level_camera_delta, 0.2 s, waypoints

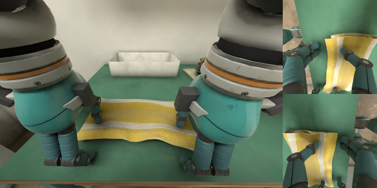R 91 190 105, 0 99 13, -3 13 -99, 56, tips 0 -37 145, 12 36 147, -12 36 147. L -108 189 115, 0 99 12, 3 -12 99, 55, tips 0 37 145, 12 -36 146, -12 -36 146. Base. Head 0 36. Camera 216, 0 58 81, 100 0 0

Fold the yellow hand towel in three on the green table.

R500498504500500500499t500500501i500500500m500500500 L500498502500500500499t500500500i500499501m500500500 E500500
